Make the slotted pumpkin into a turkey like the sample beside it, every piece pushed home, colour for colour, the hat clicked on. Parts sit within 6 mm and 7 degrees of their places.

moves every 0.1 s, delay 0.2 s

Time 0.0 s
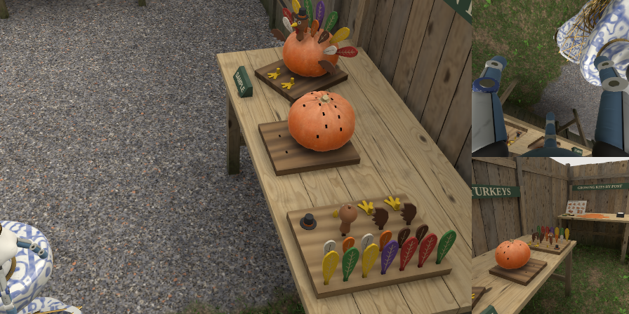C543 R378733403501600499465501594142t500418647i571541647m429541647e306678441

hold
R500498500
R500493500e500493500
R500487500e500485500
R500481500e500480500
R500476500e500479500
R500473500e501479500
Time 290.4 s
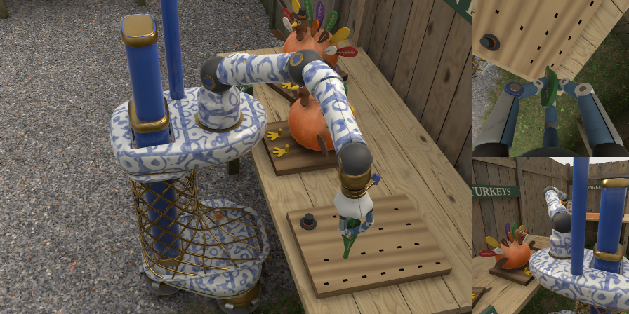C543 R573754457514599501526498403002t500488646i506505644m494505644e544683534

R492473548497488502500e490464547
R493473548497488502500e485465547
R492474548497487502500e480468545
R493476549497486502500
R494477550497486503500i490486491
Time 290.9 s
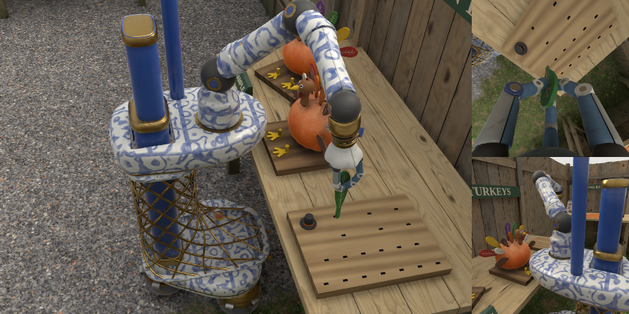C543 R568739482513599497545492411002t500488646i506505644m494504644e540661561

R495477550496486503500
R496478550496486503500t500522486i491486491m511483488e458478535
R496479550497485503500e456482530
R497481549497485503500e456485525
R497482549497485503500e465492530
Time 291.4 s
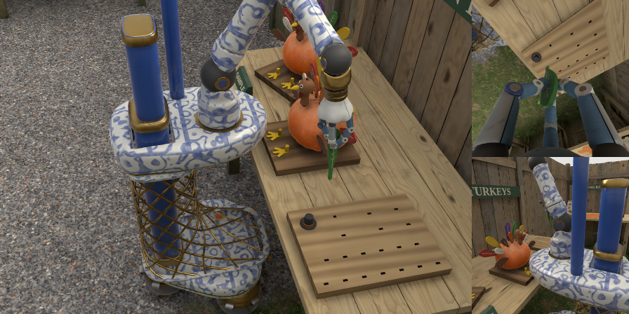C543 R565726509511599492567487427002t500488646i506505644m494504644e520646583

R498481551497485503500i492485492m510483489e476500540
R499481553496485503500
R499482553496485503500
R500484553497485504500
R501485553497485504500m509483490
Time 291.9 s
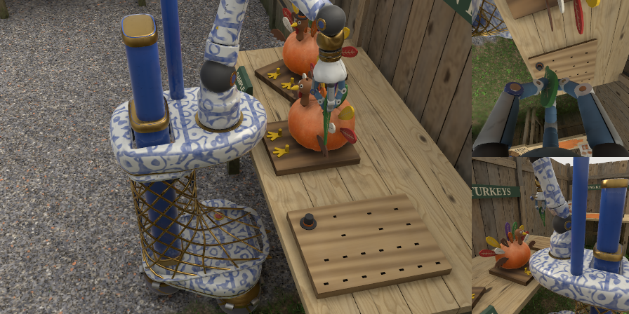C543 R563717536509599488585486450002t500488646i506505644m494504644e503643603

R502486553497485504500i493486493
R503487554497485503500
R504489555497485503500i494486493m508483490
R504490555497485504500
R506492555497486504500
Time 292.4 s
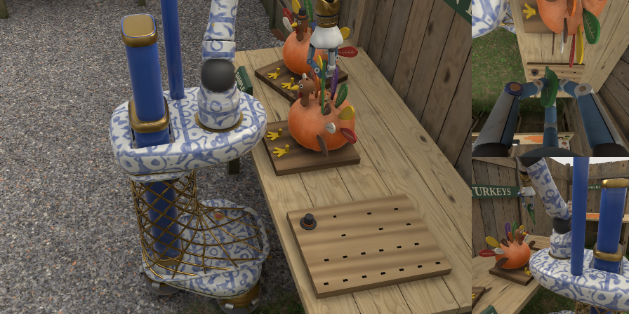C543 R563710562507598484596489474002t500488646i506505644m494504644e493650623

R507495555498487504500
R509498555498487504500i495486493m507483491
R511501554498488503500
R512506553498489503500
R513512551498490503500
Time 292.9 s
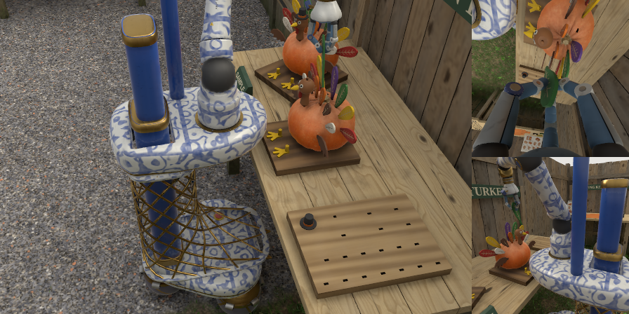C543 R567706594505598479600496503002t500488646i506504644m494504644e486655631

R515520542499491503500
R515526532500492502500e512513513
R513530519500495501500
R510532509500497500500
R506525501
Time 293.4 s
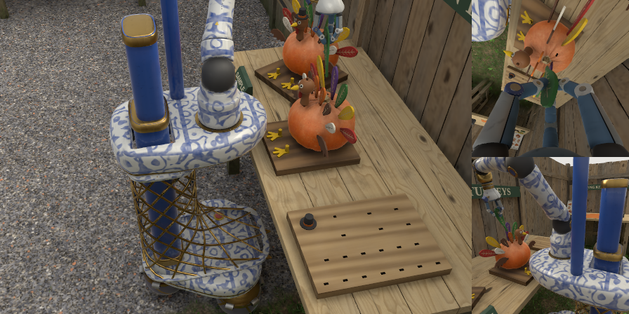C543 R574714618503597476598502520002t500488646i506504644m494504644e491661637

R503515498
R501509498
R501508498500500500500
hold
R500502499
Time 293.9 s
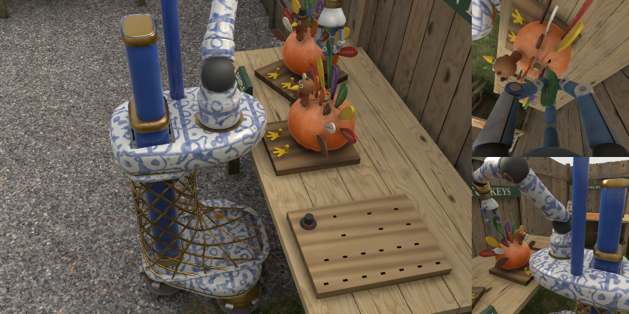C543 R577726620504597476597502523002t500488646i506504644m494504644e493664640

hold
Rt500523485
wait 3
R500501501
R500503503
R500505503501499500500
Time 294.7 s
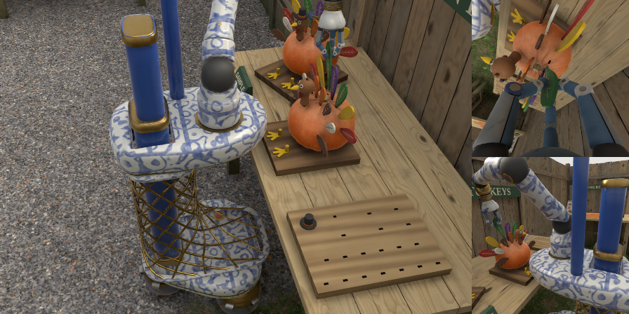C543 R577728620504597476597502523002t500488646i506504644m494504644e494665640

R499505503
R499504503
R499504503
R500505501
R501506498
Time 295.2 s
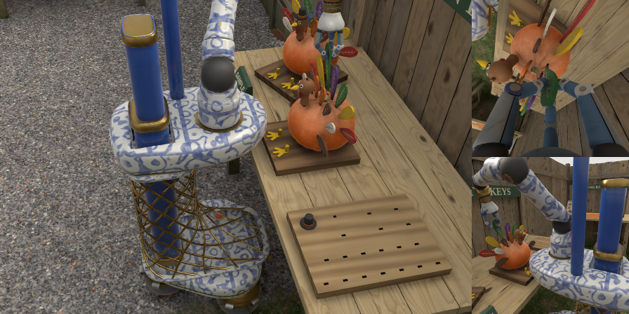C543 R577730621504597477597502524002t500488646i506504644m494504644e493665641

R501506497501499499500
R501505497e500503502
R500504498500500500500e501504503
R500504499
R500502499
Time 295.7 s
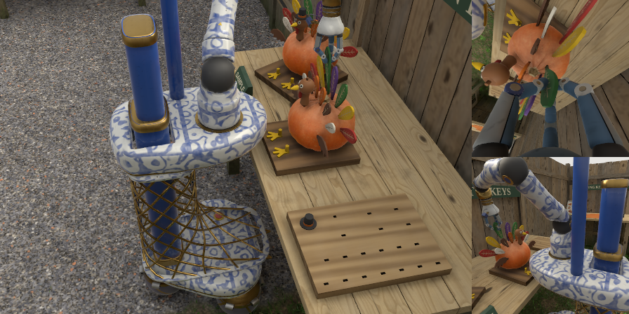C543 R577733621505597478597501525002t500488646i506504644m494504644e493666642

hold
hold
R500500500
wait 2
R501506498
R501512495
R501514494
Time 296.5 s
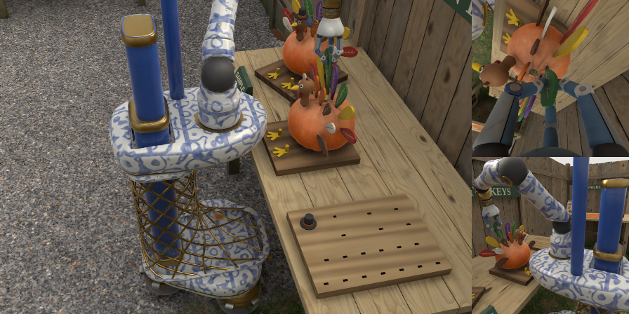C543 R577734620504597478597501524002t500488646i506504644m494504644e494666642

R501512495
R501507497
hold
hold
hold
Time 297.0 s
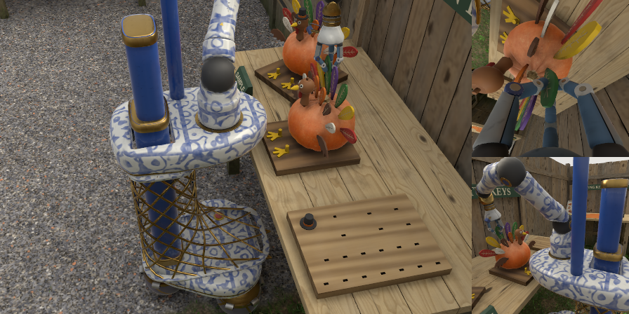C543 R577740618504597478597501524002t500488646i506504644m494504644e495667643

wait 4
R500500500t500517490i495491496m506489494
R500501500t500505498i499497499m501496499
Rt500499500i501500500m499500500
Rt500499500i501500500m499501500
Rt500499500i502501500m498501500
R500499500t500498500i502501500m498501500
R499491502t500494499i507503500m492503500
R499483505t500487499i513507501m486507501
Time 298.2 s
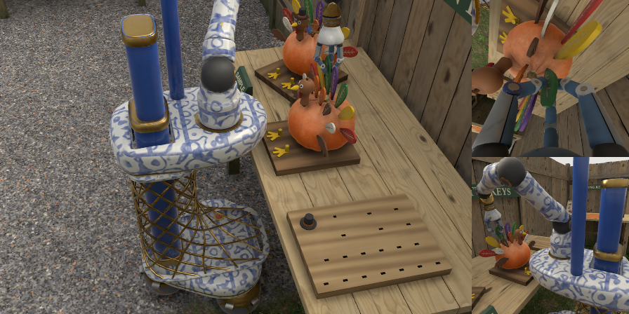C543 R578741618504597478597501524006t500486647i508506645m493506645e495668643

R499475507t500484500i517509502m483509502e495497498
R498471508t500482501i519510502m482510502
R498473507m486508501
R498476501
R496480488500503500500i504502500m496502500
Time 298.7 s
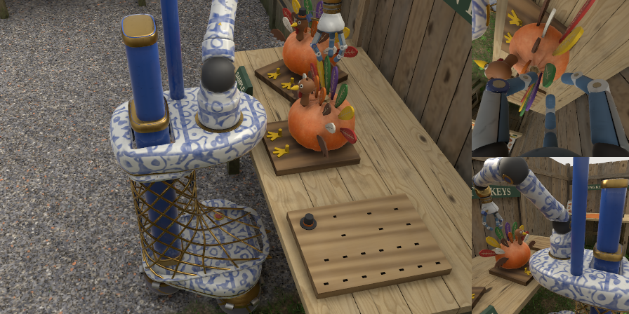C543 R577729621505597478597501524049t500466647i527516646m473516646e493666641

R493483474501505499500
R492489461502508498500e496491491
R491496452502512498500
R491502449502514498500
R491506448502515498500
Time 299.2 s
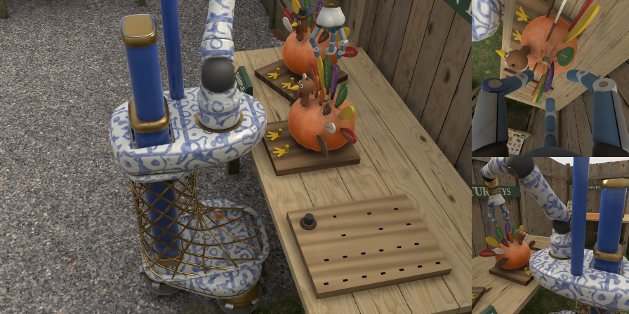C543 R574720611505598479599499517060t500462647i533519647m467519647e491661636

R490510449502517497500
R491513450502518497500e514497495
R492515451502518498500e519498494
R492516453502518498500e521497490
R492517455502518498500e522496488
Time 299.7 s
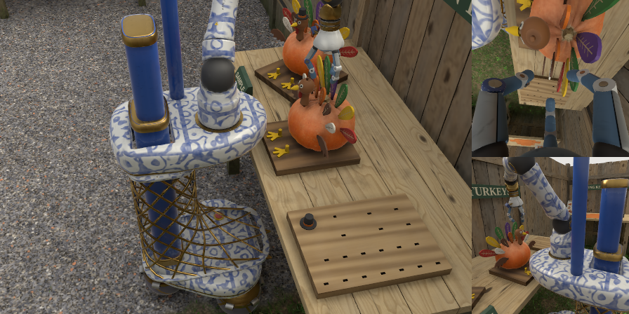C543 R568725581504599484598494484060t500462647i533519647m467519647e495656631

R493518457502518498500e524496486
R494520459503517498500e526497484
R493521459503517498500e527497481
R493522460502518498500
R494523461502518498500
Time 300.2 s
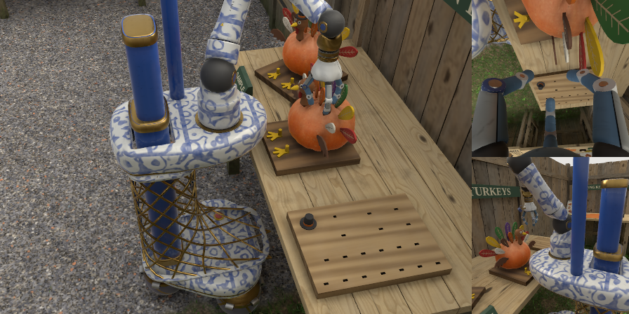C543 R564736557502599489587493452060t500462647i533519647m467519647e508654623

R494524461502518499500
R493525460502518499500
R494527460502518499500e535508470
R494528461502518499500e537512469
R494530461502517499500e536516466
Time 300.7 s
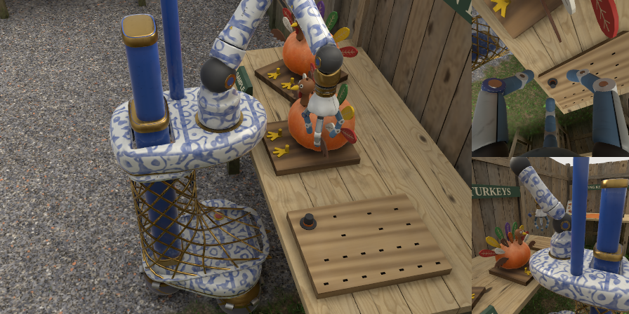C543 R561749535501600493565494425060t500462647i533519647m467519647e524654608

R493533460502517499500e535519462
R493535461502516499500e533523460
R494536462502515499500
R495537464501514500500
R495538467501512500500
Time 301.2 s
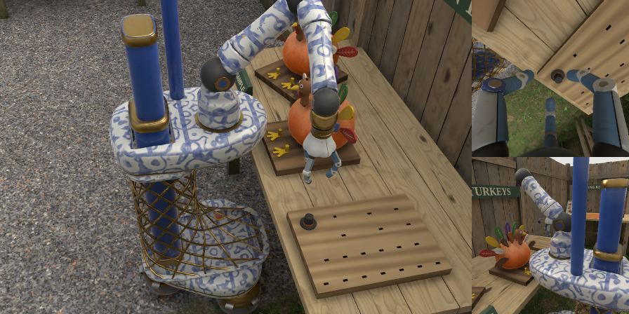C543 R557767514501600498538498407060t500462647i533519647m467519647e544664587

R496535474500508499500
R497530481500504499500e513523476
R499522489e509517486
R500514495
R500506498499500500500
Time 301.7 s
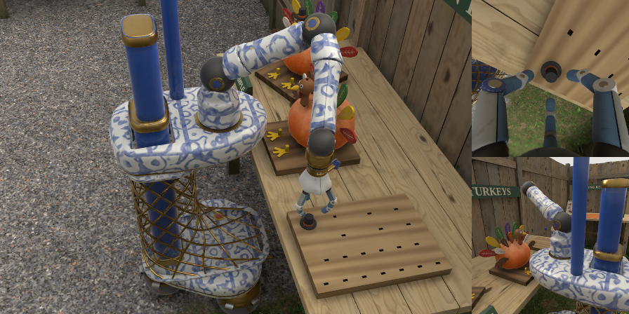C543 R555786499500600501522500402060t500462647i533519647m467519647e555678568

hold
hold
hold
hold
R499511501t500506500i495497500m505497500
R498521501t500512500i490494500m510494500
